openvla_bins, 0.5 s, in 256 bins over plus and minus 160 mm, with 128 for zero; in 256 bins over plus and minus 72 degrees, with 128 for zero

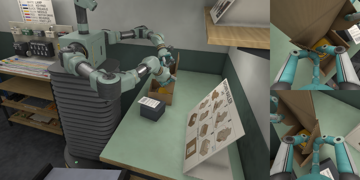R 213 -57 1053, 58 30 76, 12 89 -44, 2, tips 0 -13 135, 7 4 131, -3 5 131. L 237 -140 1192, 32 93 -15, -48 2 -88, 7, tips 0 10 134, -6 -5 128, -17 -5 126. Base. Camera 645, 1 -87 -49

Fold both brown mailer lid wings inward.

115 129 138 128 128 128 0 128 126 131 129 129 129 126 129 129 113 133 137 128 128 128 0 128 130 130 129 127 129 126 127 129 128 128 128
